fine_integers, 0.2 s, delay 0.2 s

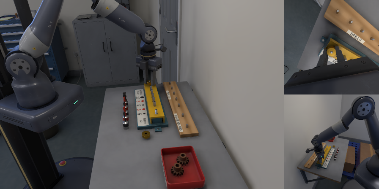R 438 309 62, 0 0 -100, 98 -20 0, 27. Base. Camera 815 -479 502, -41 76 -50, 90 44 -7
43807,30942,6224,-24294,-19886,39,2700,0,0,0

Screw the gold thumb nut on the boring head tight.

43814,30982,6247,-25099,-18897,160,3800,10,4,1
